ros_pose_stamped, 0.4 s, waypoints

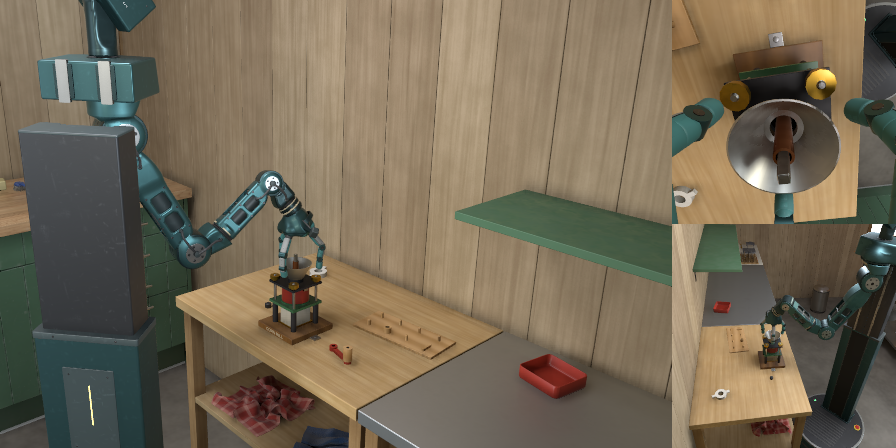R 321 -366 1043, -1 0 -100, -20 98 0, 109, tips 0 -63 152, 54 31 152, -54 31 152. Base. Camera -1406 -672 1766, 94 11 -33, 12 -99 2
pose: {position: {x: 0.3206, y: -0.3661, z: 1.0429}, orientation: {x: 0.101, y: -0.995, z: 0.000, w: 0.003}}
gripper: {position: 0.1088}
thumb: {thumb_x: 0.0000, thumb_y: -0.0631, thumb_z: 0.1524}
index: {index_x: 0.0545, index_y: 0.0314, index_z: 0.1524}
middle: {middle_x: -0.0539, middle_y: 0.0311, middle_z: 0.1525}
base: {forward: 0.0000, left: 0.0000, turn_left: 0.000}

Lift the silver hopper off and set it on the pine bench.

pose: {position: {x: 0.3207, y: -0.3663, z: 1.0434}, orientation: {x: 0.101, y: -0.995, z: 0.000, w: 0.003}}
gripper: {position: 0.0865}
thumb: {thumb_x: 0.0000, thumb_y: -0.0491, thumb_z: 0.1525}
index: {index_x: 0.0432, index_y: 0.0253, index_z: 0.1524}
middle: {middle_x: -0.0437, middle_y: 0.0250, middle_z: 0.1525}
base: {forward: 0.0001, left: 0.0000, turn_left: 0.001}
